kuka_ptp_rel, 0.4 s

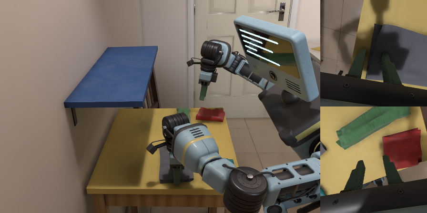R joints 145 55 -70 116 -75 110 -102, 475 -265 143, 15 1 -99, -23 -97 -4, 37. L joints 134 30 -82 90 92 -100 64, 589 144 18, 1 0 -100, 6 -100 0, 32. Torso joints 176. Base. Camera 563 1013 715, 7 -90 -44, -100 -6 -5

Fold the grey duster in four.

R: PTP_REL {A1 -0.04, A2 0.00, A3 -0.02, A4 -0.07, A5 -0.04, A6 -0.01, A7 -0.08}
L: PTP_REL {A1 -1.54, A2 1.19, A3 0.81, A4 0.75, A5 0.00, A6 2.22, A7 -0.41}
